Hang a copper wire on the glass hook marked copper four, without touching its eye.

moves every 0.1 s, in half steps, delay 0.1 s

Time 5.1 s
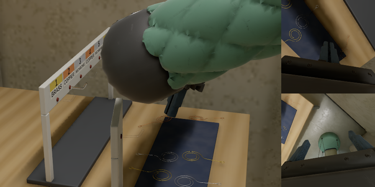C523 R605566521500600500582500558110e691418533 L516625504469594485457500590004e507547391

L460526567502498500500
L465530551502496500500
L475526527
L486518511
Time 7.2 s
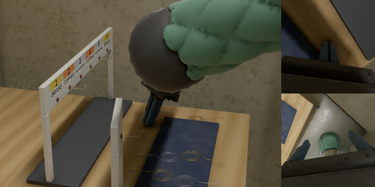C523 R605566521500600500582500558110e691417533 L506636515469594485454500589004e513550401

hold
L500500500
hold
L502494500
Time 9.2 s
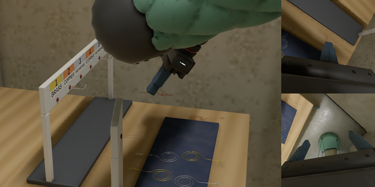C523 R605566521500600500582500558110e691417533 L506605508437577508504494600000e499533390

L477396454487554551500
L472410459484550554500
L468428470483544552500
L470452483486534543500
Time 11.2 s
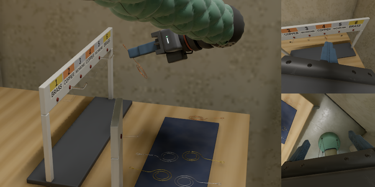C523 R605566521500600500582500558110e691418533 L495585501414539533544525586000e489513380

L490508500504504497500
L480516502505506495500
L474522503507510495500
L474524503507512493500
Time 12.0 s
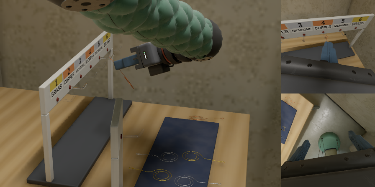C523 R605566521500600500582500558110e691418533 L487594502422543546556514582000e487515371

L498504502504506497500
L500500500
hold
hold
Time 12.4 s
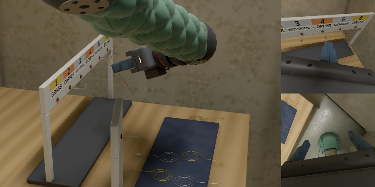C523 R605566521500600500582500558110e691418533 L486595502424543548558512581000e487515370

hold
L500498500
L498500500500498500500
hold
L500500500
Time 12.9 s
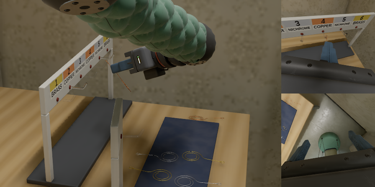C523 R605566521500600500582500558110e691418533 L486595503424543548557512581000e487515370

L500502500
hold
L500500500500500502500
L500502500501500506500
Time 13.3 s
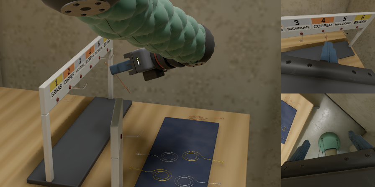C523 R605566521500600500582500558110e691418533 L485596503423543548557512581000e487516370

L498504500502500510500
L498504500502500512500
L498504500502500512500
L498504500504500511500
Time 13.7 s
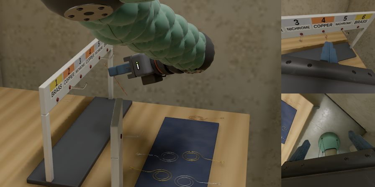C523 R605566521500600500582500558110e691418533 L484598503420536548556515581000e488517372

L498504500504500511500
L498502500502500512500
L498502502502500512500
L498502500502500510500
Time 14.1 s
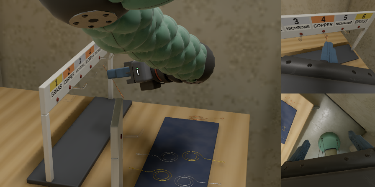C523 R605566521500600500582500558110e691418533 L483599504418528549555518582000e489520373

L498502500502500510500e506506523
L498500500502500510500e506506523
L498498500504500509500
L496498501503500507500
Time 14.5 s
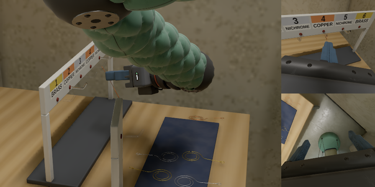C523 R605566521500600500582500558110e691418533 L482600504416522550554520582000e490520375

L496496501502500510500
L496496501502500510500
L498498500502500510500
L496498501502500508500
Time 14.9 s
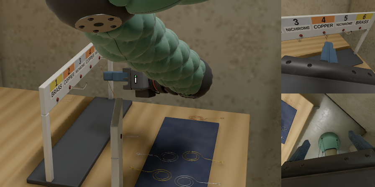C523 R605566521500600500582500558110e691418533 L481600504415517550552522582000e490522376

L498498500501500506500
L498498500501500506500
hold
hold
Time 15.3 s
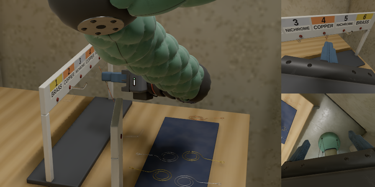C523 R605566521500600500582500558110e691418533 L480600504414513550552523582000e491522377

hold
hold
L502496498500500500516
hold
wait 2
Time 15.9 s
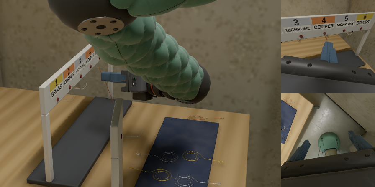C523 R605566521500600500582500558110e691418533 L480600504414513550552523582016e491522377

hold
hold
L509494496500500500540
L520494490500500500540
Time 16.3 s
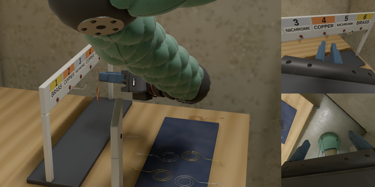C523 R605566521500600500582500558110e691418533 L480600504414513550552523582037e491522377

L535492483500500500540
L550490474500500500540
L563488470500500502540
L569488468500500502540e506510509
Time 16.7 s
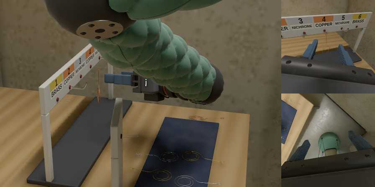C523 R605566521500600500582500558110e691418533 L491599498414513550552523582090e491523375

L564490473500500500531e507508513
L555490479
L540494486
L529494490
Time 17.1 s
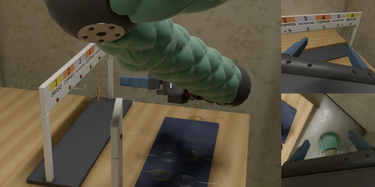C523 R605566521500600500582500558110e691418533 L501598494415514550552523582110e491524375

L517496493
L509496496
hold
hold
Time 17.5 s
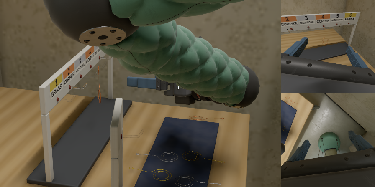C523 R605566521500600500582500558110e691418533 L503598494414514550552523582110e491525375

hold
hold
hold
hold
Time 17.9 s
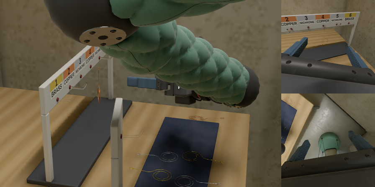C523 R605566521500600500582500558110e691418533 L503598494414514550552523582110e491525375

hold
hold
hold
hold
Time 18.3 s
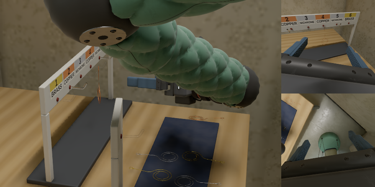C523 R605566521500600500582500558110e691418533 L503598494414514550552523582110e491525375

done
